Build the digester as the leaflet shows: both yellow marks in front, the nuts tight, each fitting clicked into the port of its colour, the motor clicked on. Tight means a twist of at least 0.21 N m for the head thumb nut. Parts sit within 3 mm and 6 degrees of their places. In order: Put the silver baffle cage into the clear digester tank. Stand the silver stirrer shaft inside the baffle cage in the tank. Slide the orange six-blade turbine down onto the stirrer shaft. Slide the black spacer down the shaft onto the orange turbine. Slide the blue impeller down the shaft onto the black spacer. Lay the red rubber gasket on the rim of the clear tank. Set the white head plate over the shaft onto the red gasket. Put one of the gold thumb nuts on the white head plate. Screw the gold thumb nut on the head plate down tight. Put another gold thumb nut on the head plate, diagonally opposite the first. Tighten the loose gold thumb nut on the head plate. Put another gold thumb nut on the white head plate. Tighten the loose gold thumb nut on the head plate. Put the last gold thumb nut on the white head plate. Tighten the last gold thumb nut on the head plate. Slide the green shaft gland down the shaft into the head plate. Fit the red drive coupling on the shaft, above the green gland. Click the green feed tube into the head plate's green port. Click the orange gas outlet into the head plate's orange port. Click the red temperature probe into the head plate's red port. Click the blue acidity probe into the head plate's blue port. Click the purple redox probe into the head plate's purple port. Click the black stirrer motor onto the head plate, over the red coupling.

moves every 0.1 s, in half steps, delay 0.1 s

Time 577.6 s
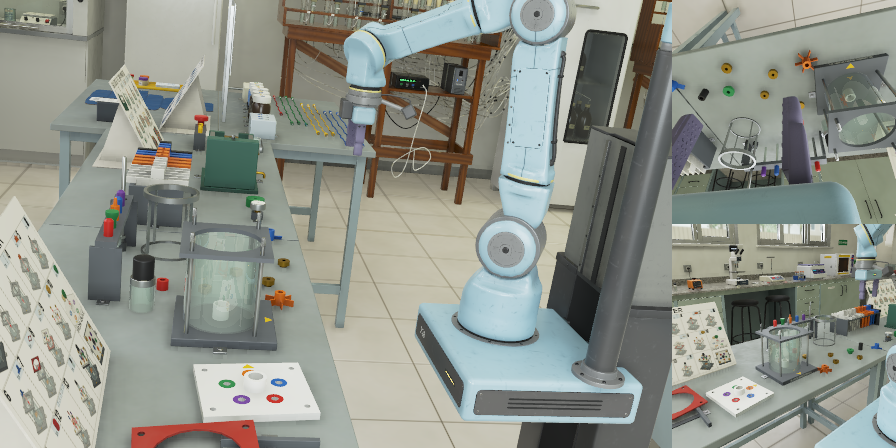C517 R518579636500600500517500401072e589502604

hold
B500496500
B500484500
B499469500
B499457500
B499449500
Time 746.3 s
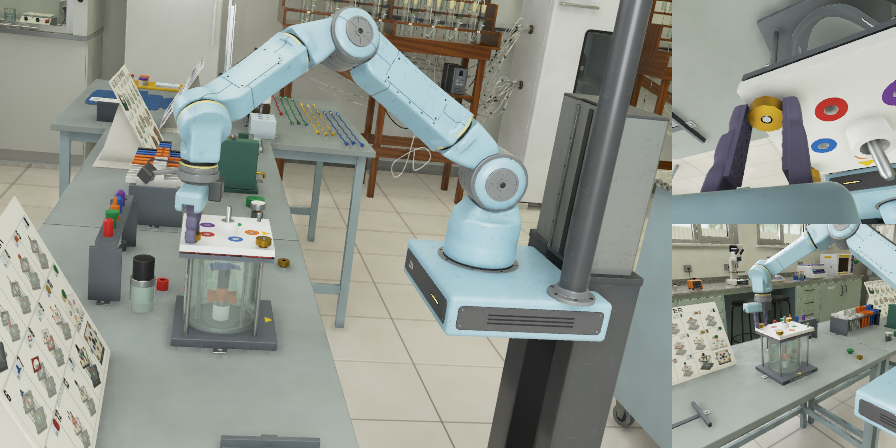C517 R451610573500600499501501600026e507524623

hold
hold
hold
R502500499500514500500
R504500498500538500500
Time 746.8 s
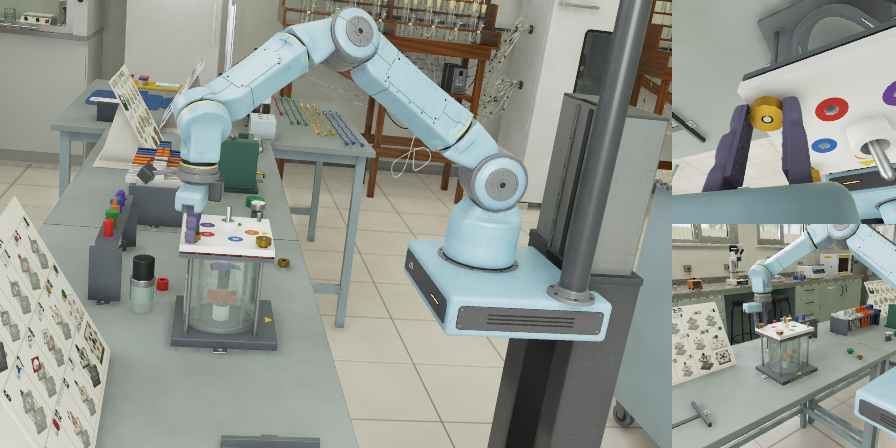C517 R451610573500600499502501600025e507524623

R507500497500564500500
R509500496500588500500
R510500493499602498500
R509500491499604498500
R507500490500606500500
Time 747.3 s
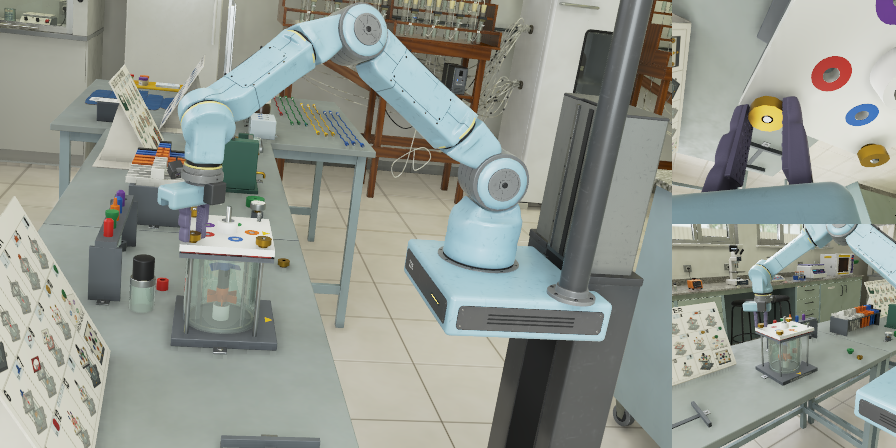C517 R453610572500600499570501572025e510522618

R505500487500606500500
R502500486500610500500
R500500487500610500500
R496500486500610500500
R494500487500610500500
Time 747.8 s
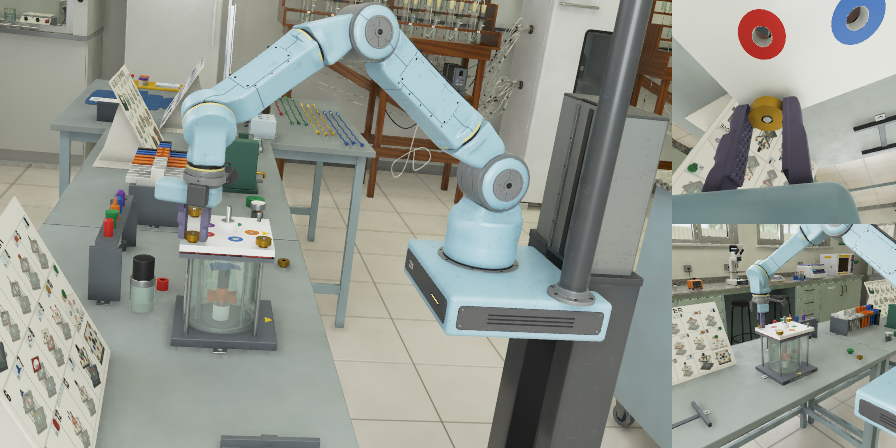C517 R454610569500600499597500477025e514520610

R490500489500610500500
R489500490500610500500
R488500492500610500500
R487500495500608500500
R486500498500610500500
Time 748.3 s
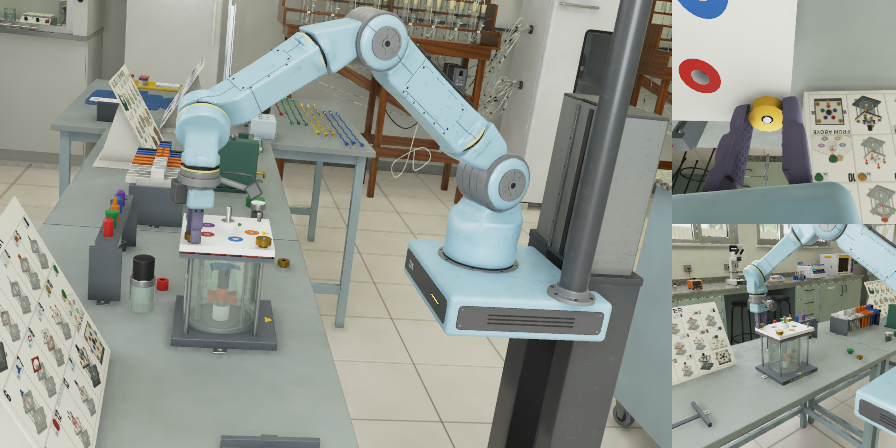C517 R453610566500600499529499404025e518521600

R485500500500612500500
R486500504499610498500
R485500507500610500500
R488502508500610500500
R490502511500612500500
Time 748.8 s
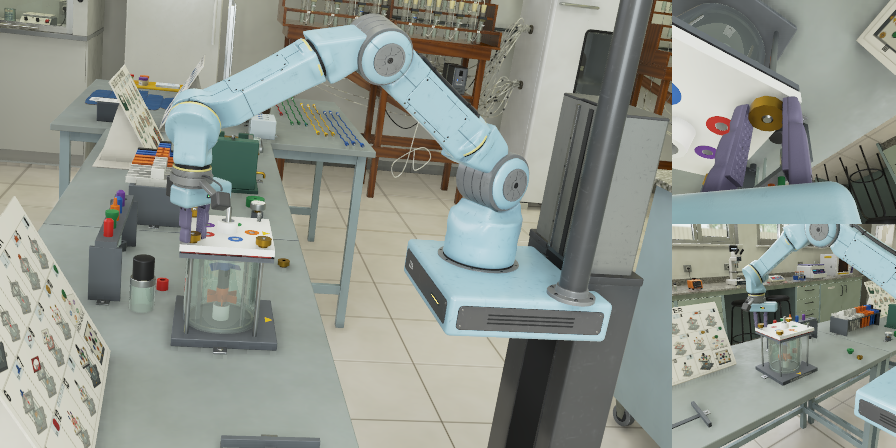C517 R449610567500600499432500427025e520524592

R492502512500612500500
R495502513500610500500e515516466
R498502514500610500500
R500502513500610500500
R504502514500610500500
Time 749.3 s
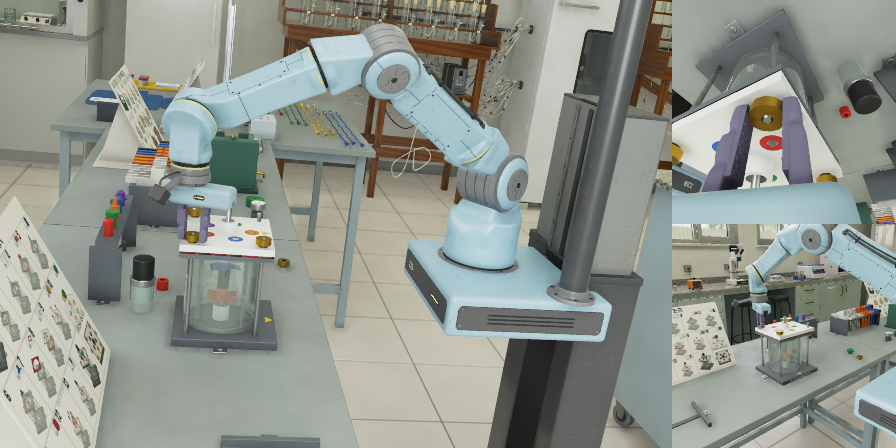C517 R448611570500600499403500523025e523528583

R506502513500610500500
R509502509500610500500
R510502508499610498500
R510502507499598498500
R508500503500578500500
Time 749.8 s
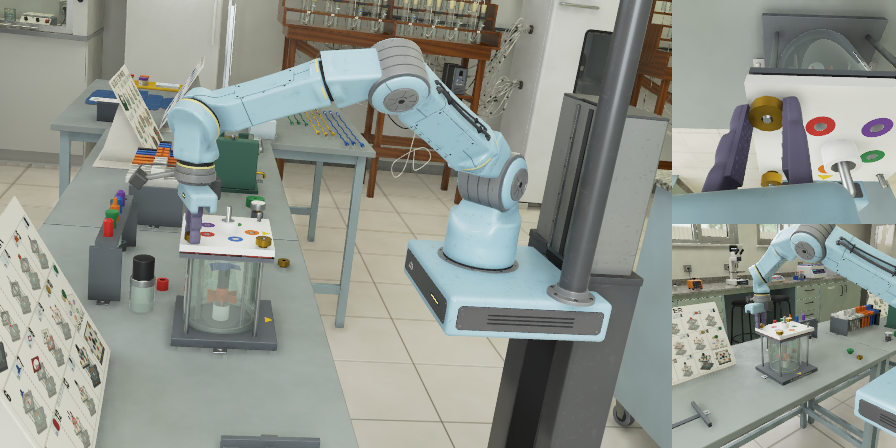C517 R450611572500600499469501595025e528533574

R505500502500552500500
R503500501500524500500
hold
hold
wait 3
R501502502
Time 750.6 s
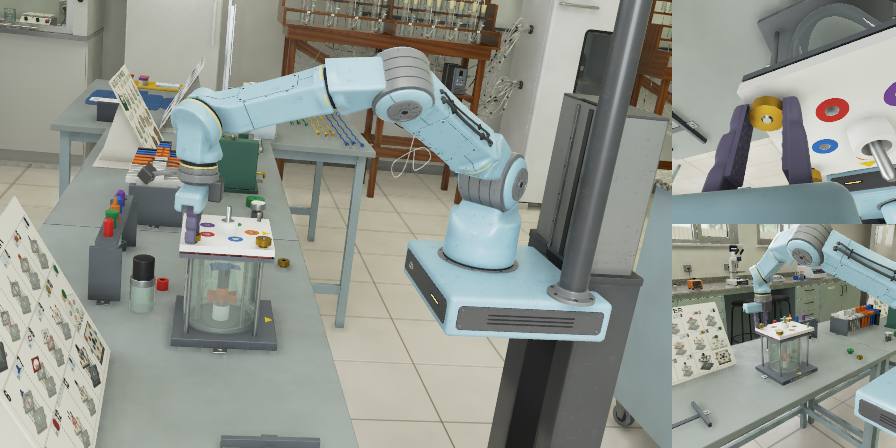C517 R451611572500600499501501600025e530536571

hold
hold
R501502502500500500513
hold
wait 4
R499500503500496500500
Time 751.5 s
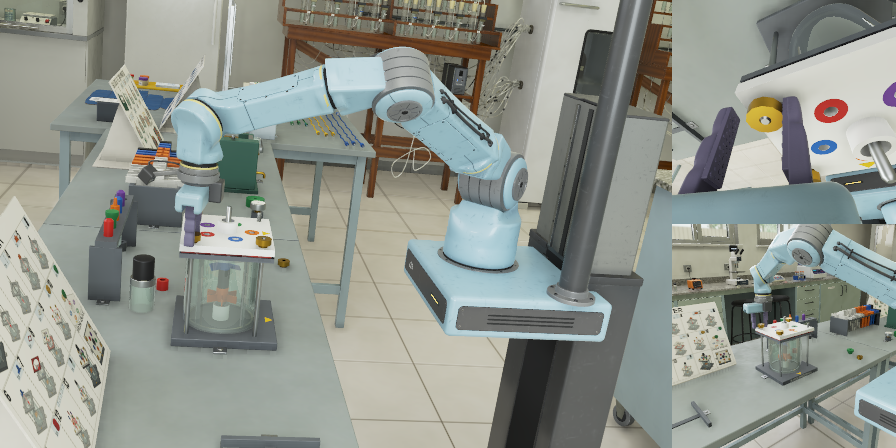C517 R451611572500600499501501600038e530536571

R499498507500490500500
R497498508500478500500
R495500503500462500500
R491500500500446500500
R490500498500434500500
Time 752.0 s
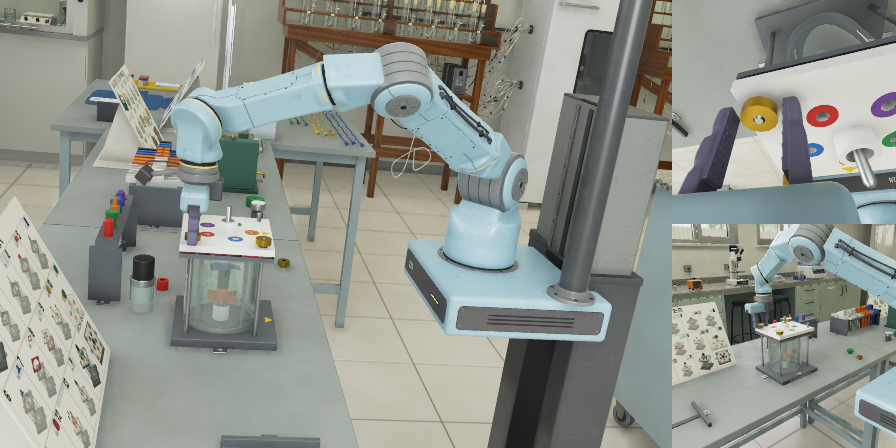C517 R451611573500600499483501599038e529534573

R491498495500434500500
R491500495500444500500
R496500495500458500500
R501500493500474500500
R505500491500486500479
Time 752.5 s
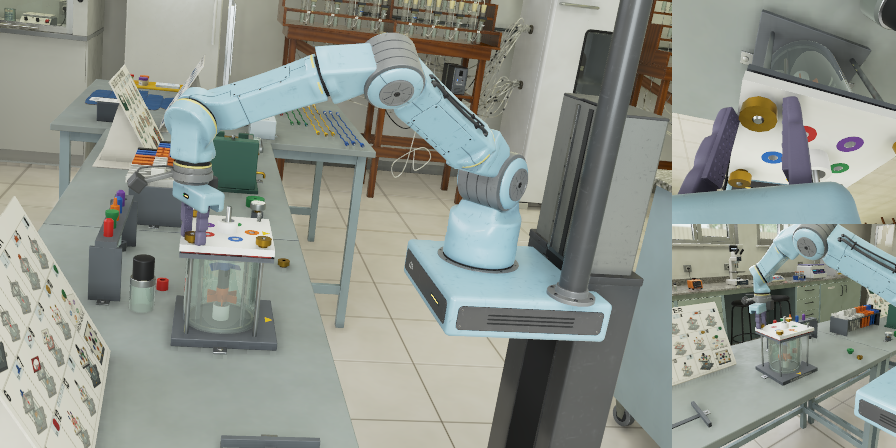C517 R449611573500600499435501576038e525531578

hold
hold
R500500500500500500500
hold
hold
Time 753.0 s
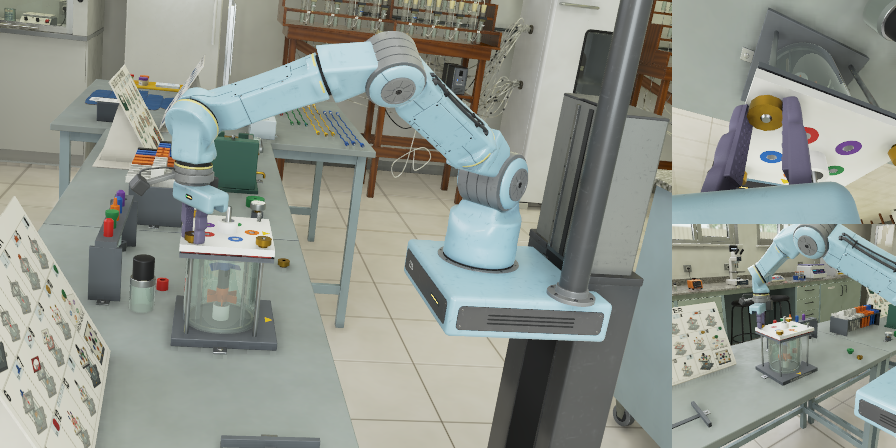C517 R449611571500600499430501571025e526531578

R499500503500506500500
R499500503500518500500
R502500504500530500500
R502500504500538500500
R502500504500538500500
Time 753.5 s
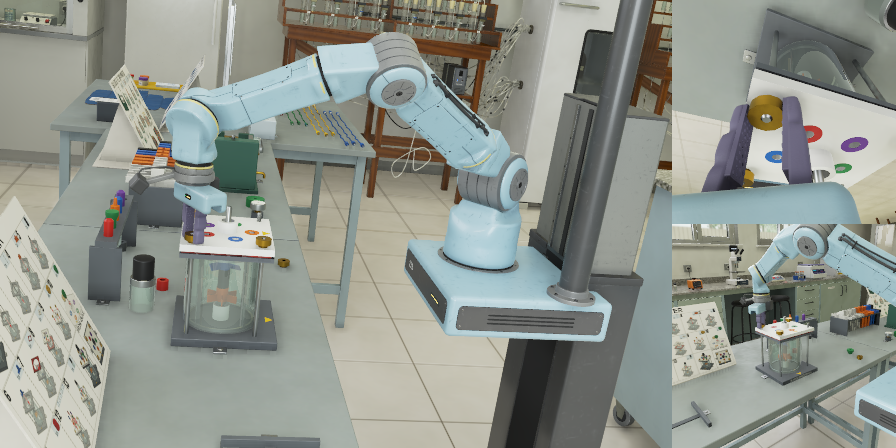C517 R450611572500600499438501578025e526531577

R502500504500534500500
R502500504500528500500
R501500502500522500500
R501500502500516500500
hold
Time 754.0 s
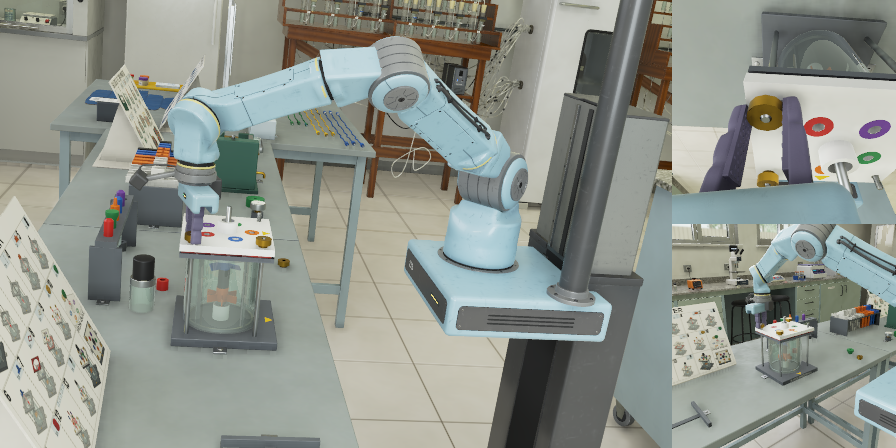C517 R450611572500600499459501591026e527532575

hold
R500500500500502500510
R500500500500502500508
hold
hold
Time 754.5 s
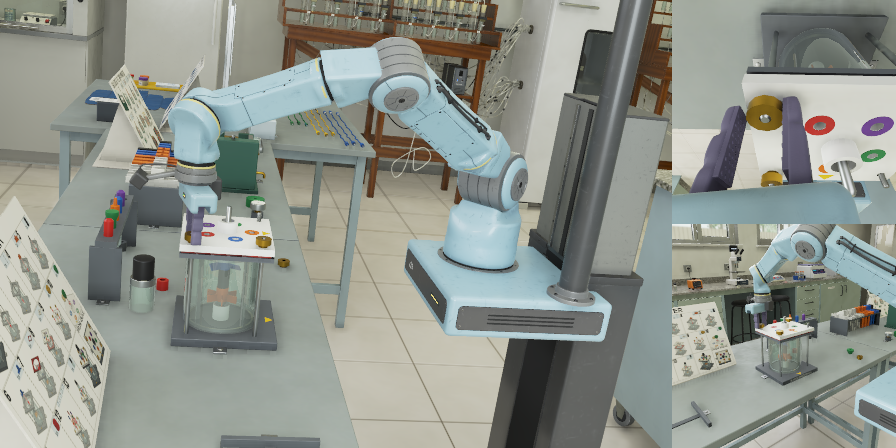C517 R450611572500600499462501593035e528533575

R500500500
R499490503
R498474505
R498454505500498500500
R502442510500496500509
R511446539500488500500
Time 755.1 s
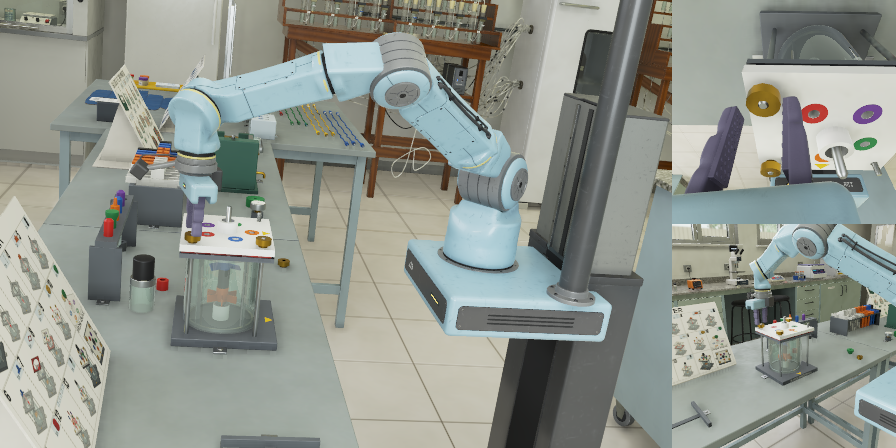C517 R450605573500600499462501592034e528530576

R523456573500480500500
R529468601500476500500
R533476615500474500500
R537486622502472499500
R537496622502470499500
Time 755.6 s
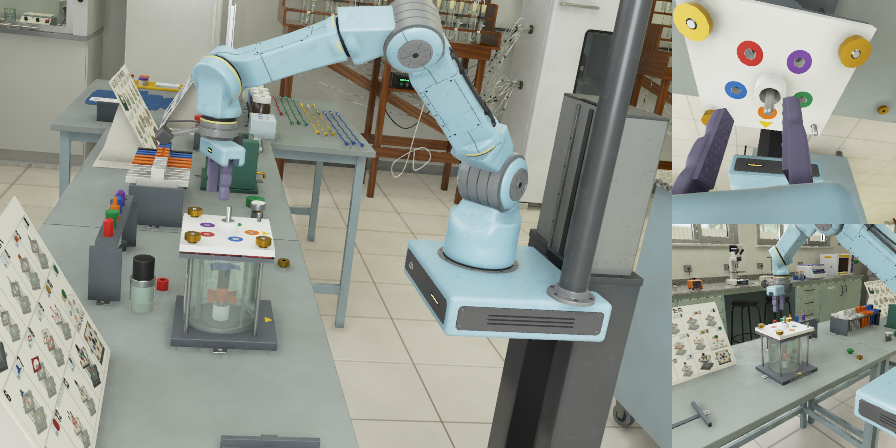C517 R456594594499600499446501584043e533515588

R533516619501470497500
R533534619499470498500
R533550613500470500500
R530560603500470500500
R528572597502470499500
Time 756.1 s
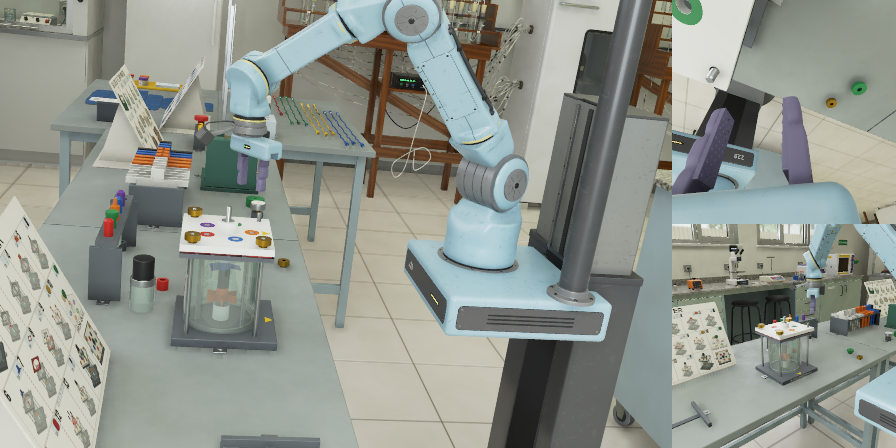C517 R466600626500600499424501565043e532506605

R526580594502470499500
R527588587500472500500
R525592583500472500500
R524592584500472500500
R523592582500472500500
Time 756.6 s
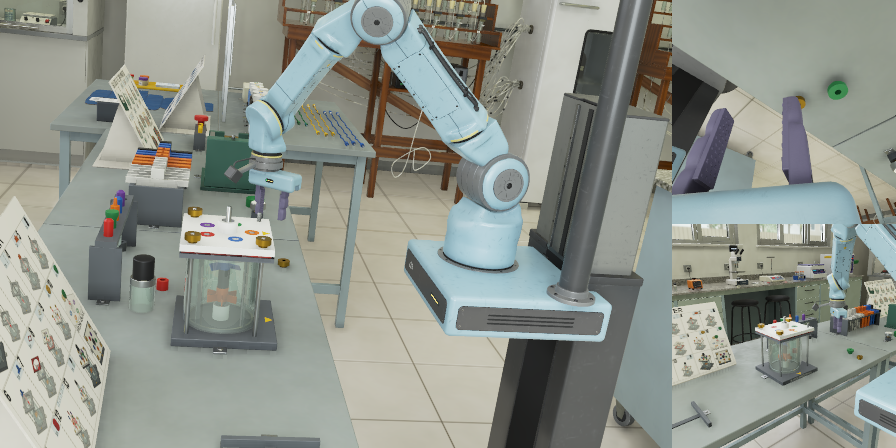C517 R474623651500600499409500541043e519511621

R524592579500474500500
R520584572500476500500
R516564554500482500500
R510540535501488502500
R505518515
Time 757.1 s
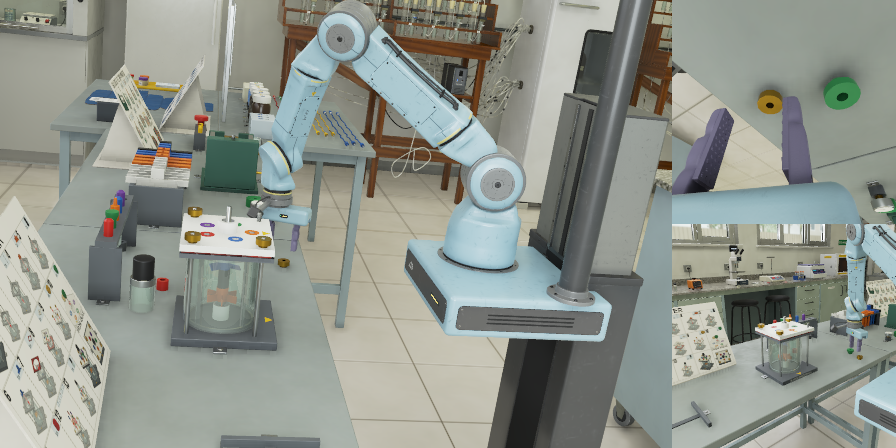C517 R479646672500600499402500520043e507522645

R503506505500498500500
hold
hold
R504508509500490500500
R509520515500480500500
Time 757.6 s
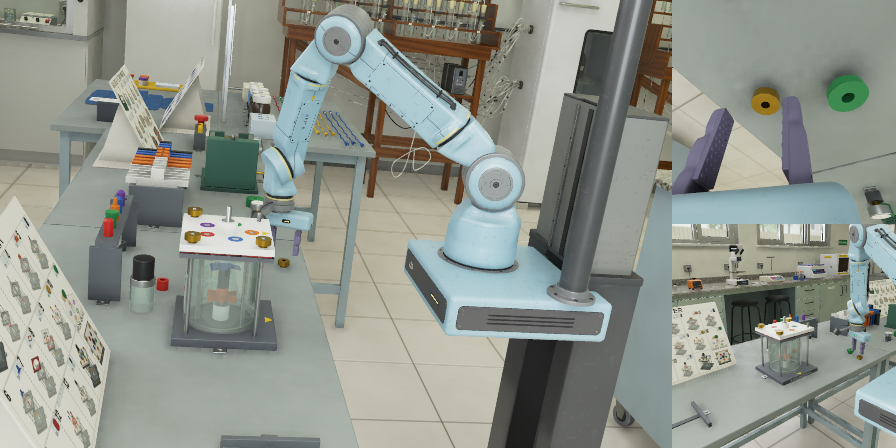C517 R480649674500600499401500517043e506524648

R509530515500484500500
R509534509500490500500
R506528504500494500500
R506520499
R504510498
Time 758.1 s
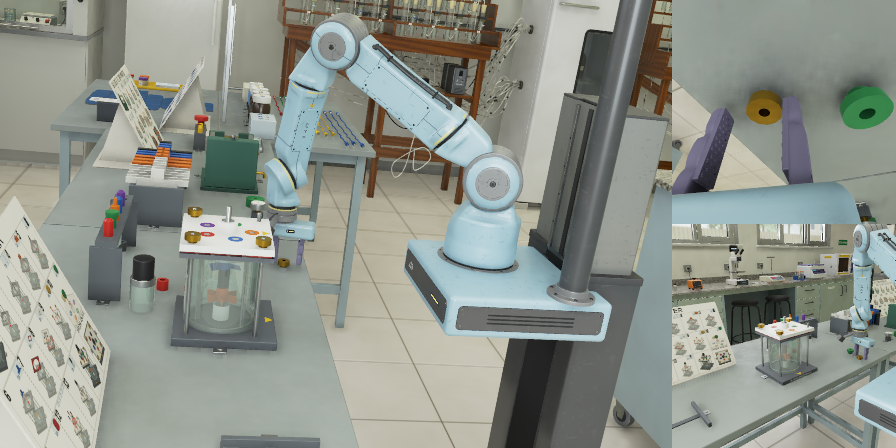C517 R483656677500600499400500504043e504528656

hold
hold
R500500500500500500474
hold
hold
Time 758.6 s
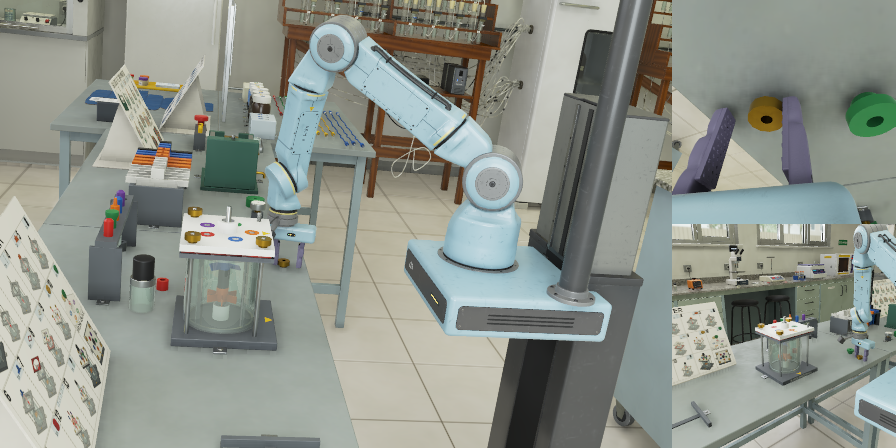C517 R483657676500600499400500504038e504529657

hold
hold
hold
R500492500
R500480500500500500490
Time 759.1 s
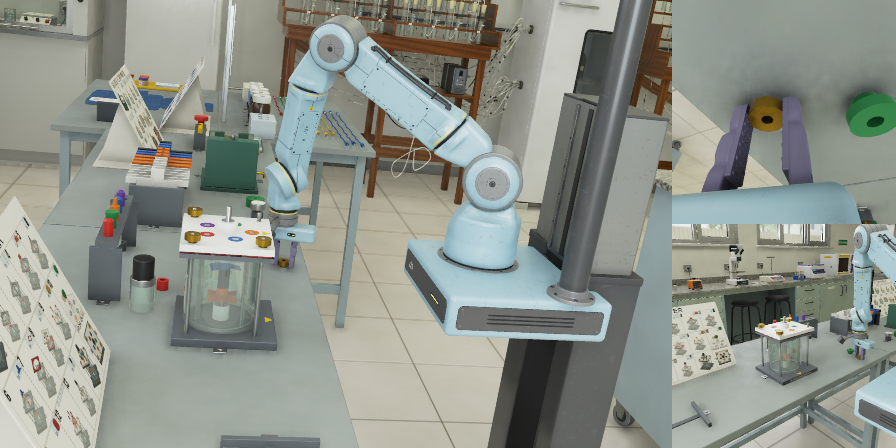C517 R483657676500600499400500504025e504529657

R503470501
R503464501
R500470500
hold
hold
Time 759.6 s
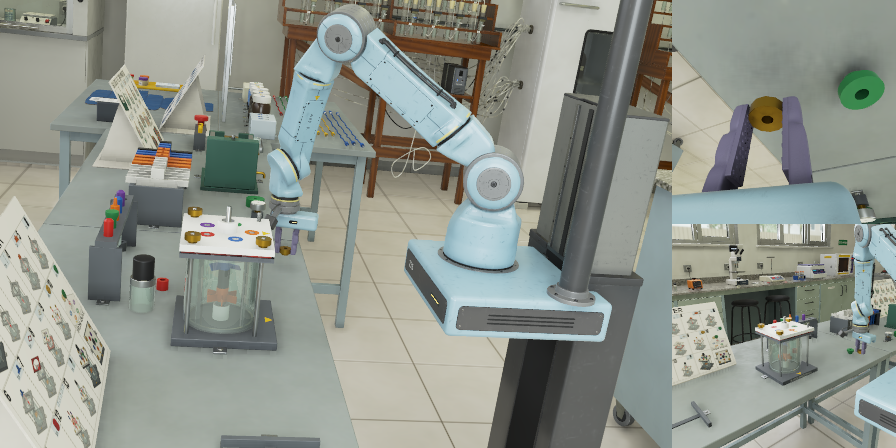C517 R483650676500600499400500504025e507523654

hold
hold
R499486494500482500500
R498470486500462500500
R497460475500438500500
R497460466499420498500
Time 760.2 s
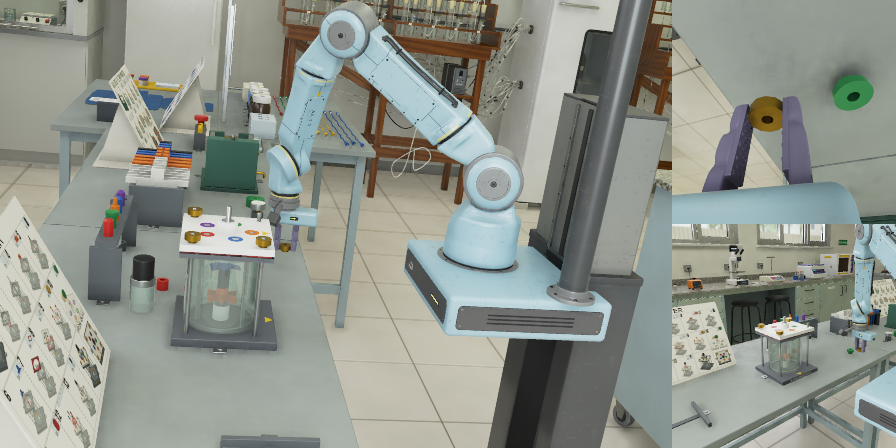C517 R483647675500600499400499490025e509521653

R497460460499412498500
R494460459500410500500
R494464459500410500500
R496466458500412500500
R495466456500412500500
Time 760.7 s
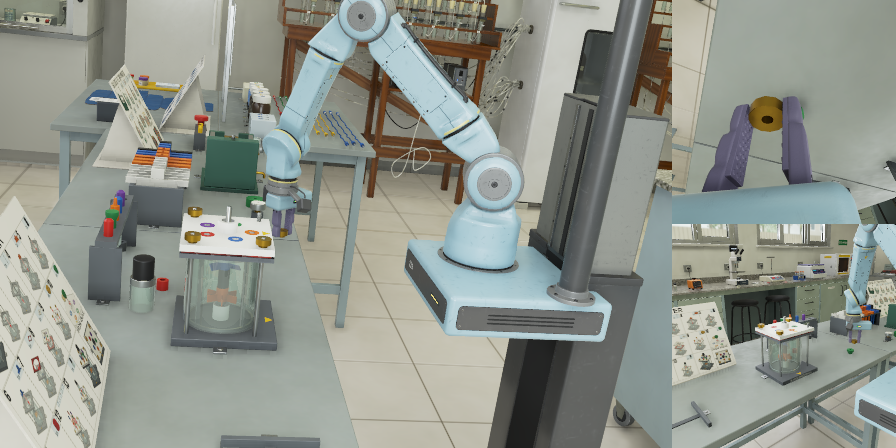C517 R482636665500600499440500420025e516512649

R496466458500412500500
R494468459500412500500
R496468458500412500500
R495468456500412500500
R495468456500412500500
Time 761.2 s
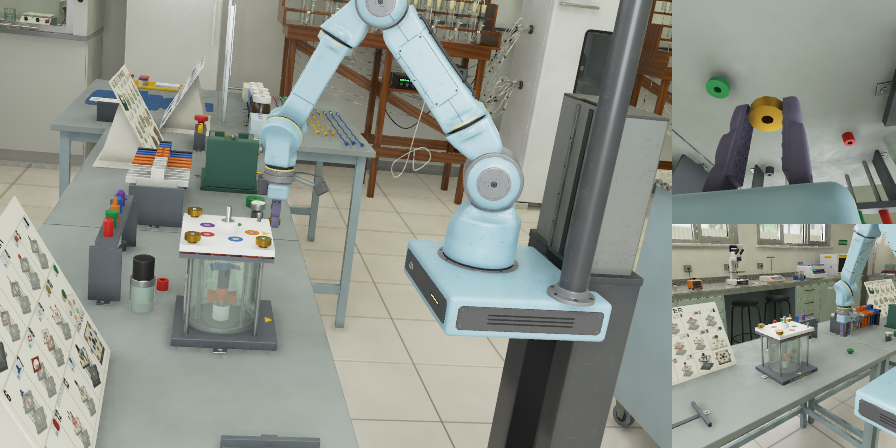C517 R480626653500600500520500402025e523505648

R493468457500410500500
R494468459500410500500
R493468457500412500500
R495468456500412500500
R495468456499412498500
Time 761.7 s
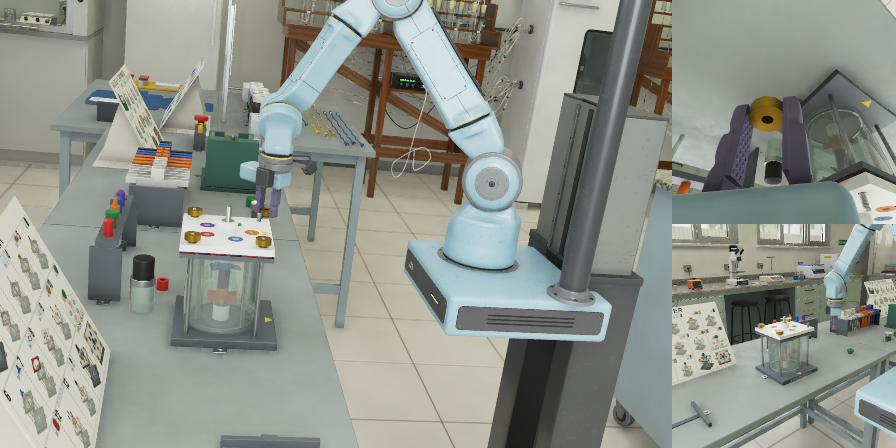C517 R478617641499600501587501451025e528502649

R496468458499412498500
R496468458500412500500
R495468456500410500500
R495470456500410500500
R494472459499412498500
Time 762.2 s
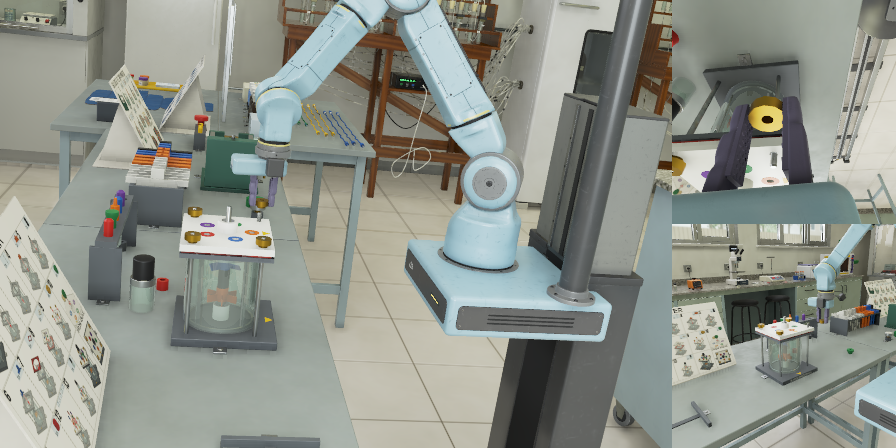C517 R477608628499600501594501534025e531500651

R494472459499412498500
R494476459500412500500
R494478459500410500500
R496484462499414498500
R496496473499430498500
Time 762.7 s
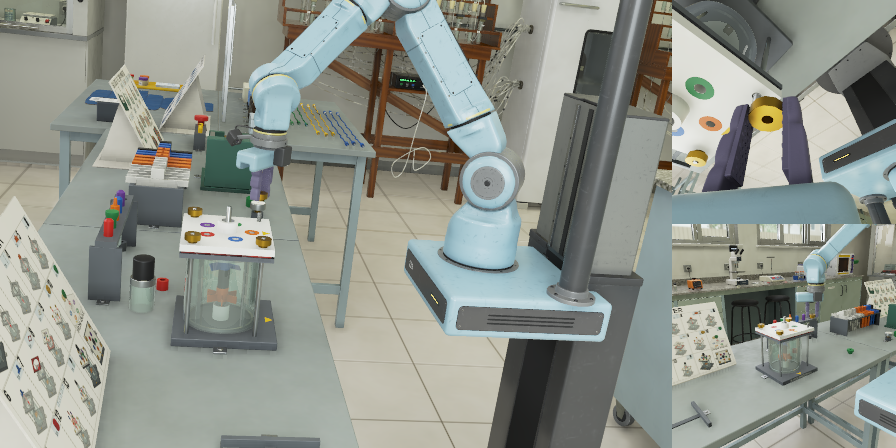C517 R475601617499600500536500593025e530501653

R499508483499452498500
R499508489500474500500
hold
hold
hold
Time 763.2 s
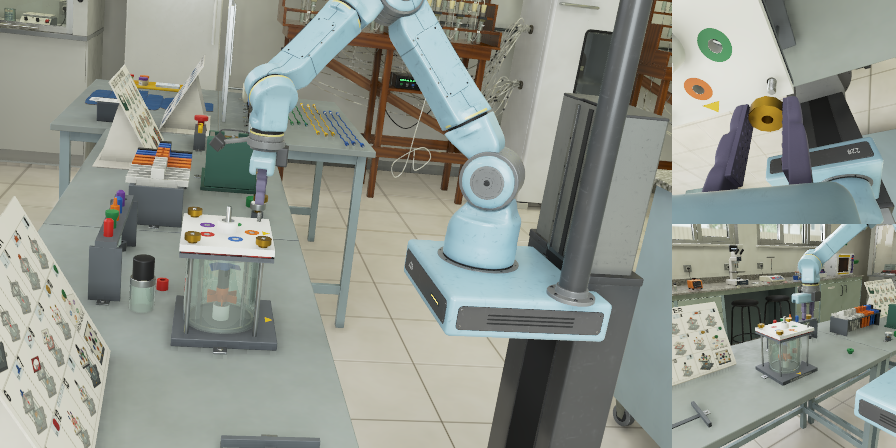C517 R475601612499600500497500600025e527503655

R499510503
R501520502
R501522502
R500518500
R500514500
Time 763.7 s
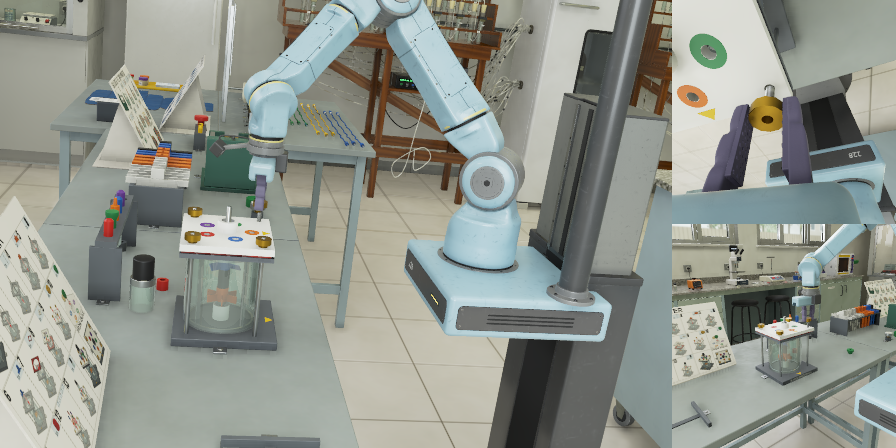C517 R475605613499600500498500600025e526504655

R500510500
hold
hold
R500500500
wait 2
R500506500
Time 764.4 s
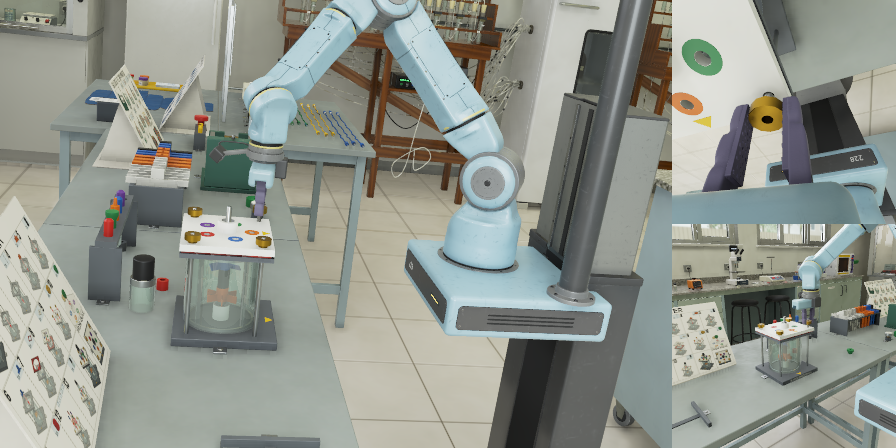C517 R475607613499600500498500600025e525505654

R500510500
R498512501
R500508500
hold
R500502500500506500500
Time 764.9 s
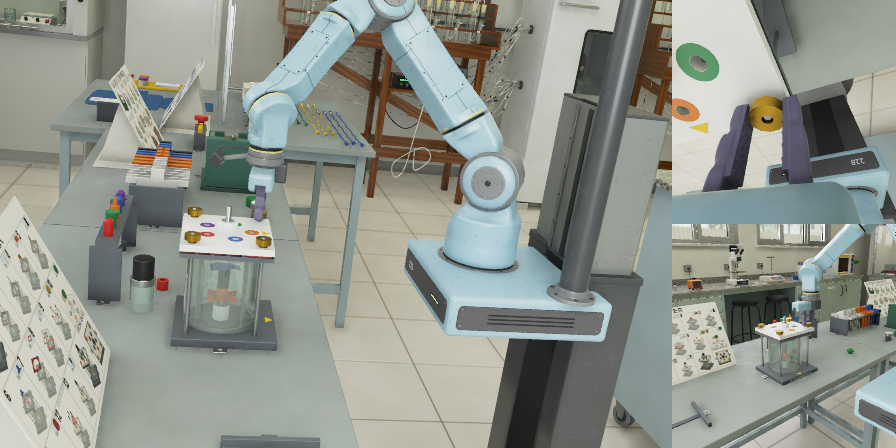C517 R475609613499600499498501600025e523506654

R501500502500524500500
R504500500500546500500
R506500499500576500500
R510500498500598500500
R509500496500608500500
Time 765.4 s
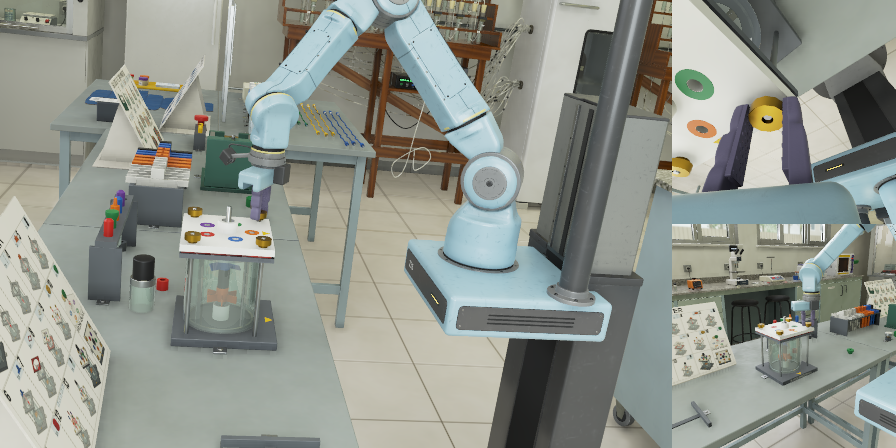C517 R476609612500600500541501591025e525504651

R508498494500610500500
R507498490498614501500
R504498489498612501500
R501498488498612501500
R499498487500612500500
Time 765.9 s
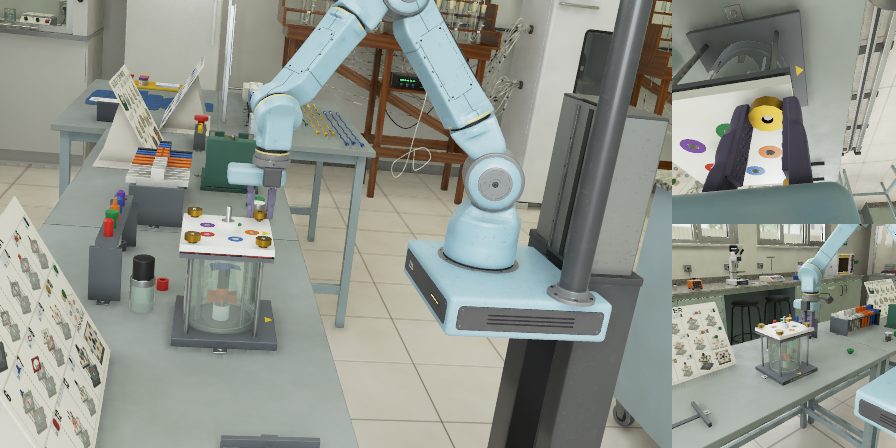C517 R478609610500600499600500508025e529501641

R495498489500612500500
R492498488498614501500
R491498491500612500500
R488498492500612500500
R486498493500612500500
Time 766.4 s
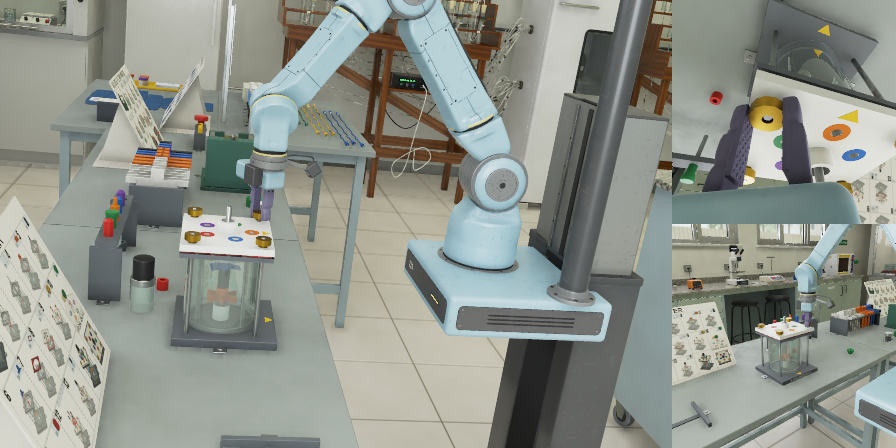C517 R477610607500600499555499416025e531500630

R485496496500612500500
R485496500500612500500
R484496503500610500500
R485496505500612500500
R486496509498612501500
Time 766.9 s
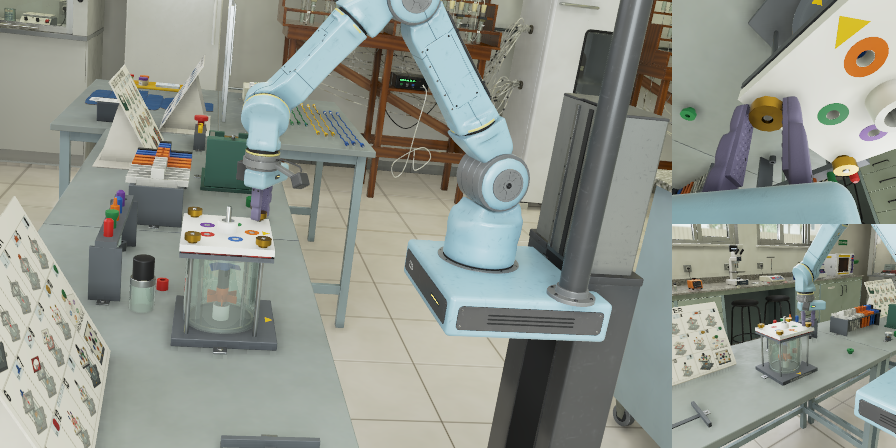C517 R474610606500600499453499412025e531501620

R487496510500612500500
R488496512500612500500
R492496515500612500500
R493496514500610500500
R498496514500612500500
